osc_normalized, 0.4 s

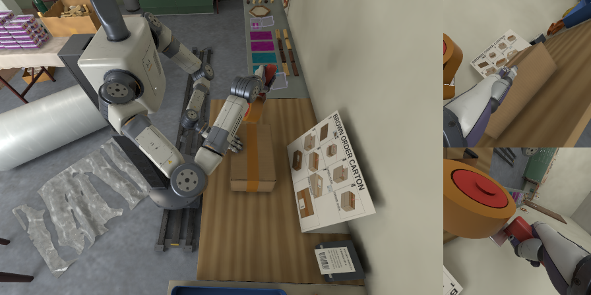R 600 -48 1169, 88 27 -38, -35 92 -15, 0, tips 44 73 93, 19 34 79, 6 29 77, -8 25 76, -18 27 78. L 385 -146 857, 38 -19 -91, -81 41 -42, 31, tips 56 -104 74, 27 -144 94, 5 -155 100, -18 -146 96, -40 -123 83. Base. Camera 428 -713 1719, -5 56 -82, 100 2 -5

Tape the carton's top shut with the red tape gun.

[-0.053, -0.358, -0.243, 0.595, 0.550, -0.142, 1.00, 0.000, 0.000, 0.000, 0.000, 0.000, 0.000, 0.000, 0.000, 0.000, 0.000, 0.000, 0.000, 0.000, 0.000, 0.000, 0.000, 0.000, 0.000, 0.000, 0.000, 0.000, 0.68, 0.000, 0.000, 0.000, 0.001, 0.000, 0.007, 0.003, 0.000, 0.006, 0.000, 0.000, 0.000, 0.000, -0.006, 0.003, 0.000, 0.000, 0.000]
